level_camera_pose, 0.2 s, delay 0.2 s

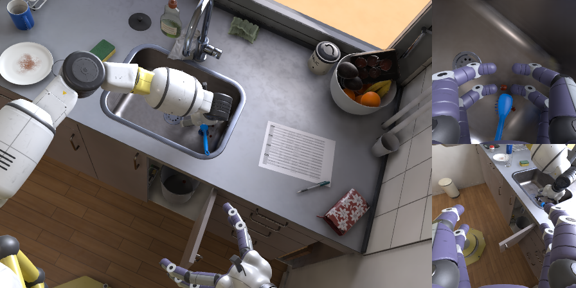R 138 1082 177, -54 56 62, 73 -4 68, 202, tips 29 -117 235, 29 116 235, -29 116 235, -29 -116 235. L 166 1463 787, -10 92 38, 97 0 25, 34, tips 29 30 211, 29 -30 211, -29 -30 211, -29 30 211. Camera 2117, 15 90 40, 99 -16 0
R534771294446556562573496568202t500500500i500500500m500500500r500500500 L542866447490592538597500525034t500500500i500500500m500500500r500500500

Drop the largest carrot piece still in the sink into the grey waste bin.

L542869447490592538597500524034t500499500m500501500
